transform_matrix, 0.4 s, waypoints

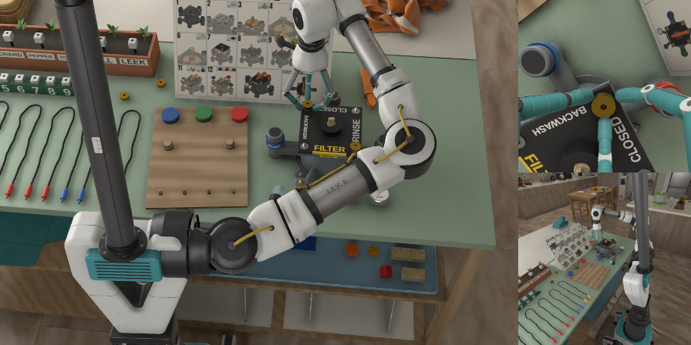R 562 -354 135, 1 0 -100, 49 -87 0, 28, tips 0 -21 199, 17 10 199, -17 11 199. Base. Camera -538 -305 1411, 57 4 -82, 4 -100 -2
matrix: 0.872 0.490 0.006 0.562 0.490 -0.872 0.002 -0.354 0.006 0.001 -1.000 0.135; gripper: 0.028; thumb: 0.000 -0.021 0.199; index: 0.017 0.010 0.199; middle: -0.017 0.011 0.199
base: 0.000 0.000 0.000

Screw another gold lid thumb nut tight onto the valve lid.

matrix: 0.872 0.490 0.007 0.562 0.490 -0.872 -0.001 -0.354 0.006 0.004 -1.000 0.136; gripper: 0.023; thumb: 0.000 -0.018 0.199; index: 0.014 0.008 0.199; middle: -0.014 0.008 0.199
base: 0.000 -0.001 0.000
